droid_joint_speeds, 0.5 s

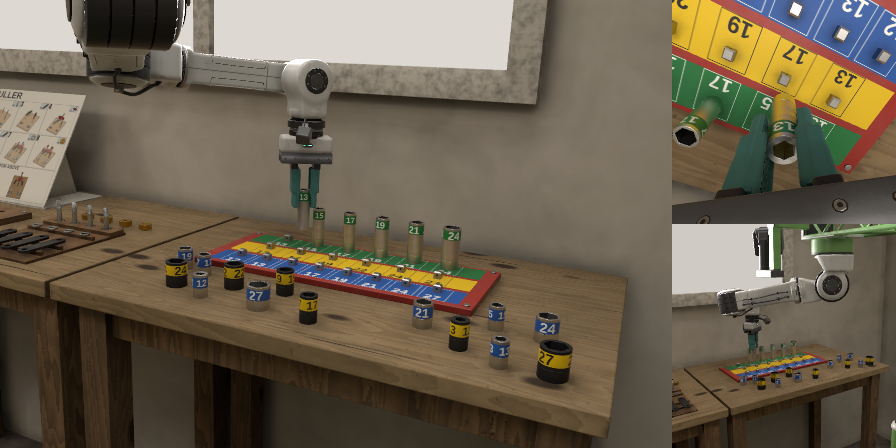R joints -50 80 93 85 -81 -86 -71, 841 42 101, -1 0 -100, -58 81 1, 23. Torso joints 482. Base. Camera -248 -522 356, 88 40 -24, 42 -91 4

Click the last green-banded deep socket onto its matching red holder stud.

[0.07, -0.03, -0.02, -0.54, -0.02, 0.08, 0.33, 1.00, 0.000, 0.000, 0.000, 0.000]
